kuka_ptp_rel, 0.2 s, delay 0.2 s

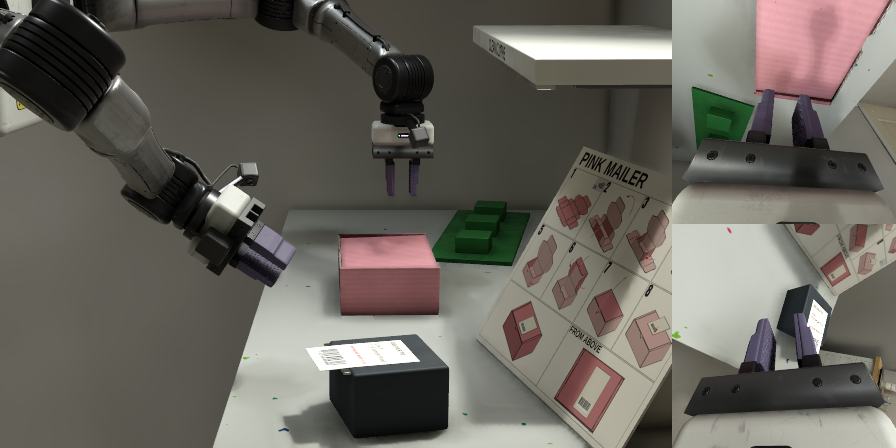R joints 88 50 -131 133 -2 -75 47, 460 -223 145, 83 2 -56, 53 -37 76, 24. L joints 95 33 -116 84 97 -67 -34, 591 207 162, 0 0 -100, -99 -12 0, 24. Torso joints 484. Base. Camera 692 -1551 502, -11 97 -22, 99 12 0

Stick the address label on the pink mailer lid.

R: PTP_REL {A1 -3.87, A2 8.41, A3 3.42, A4 -2.08, A5 -10.03, A6 10.21, A7 -4.71}
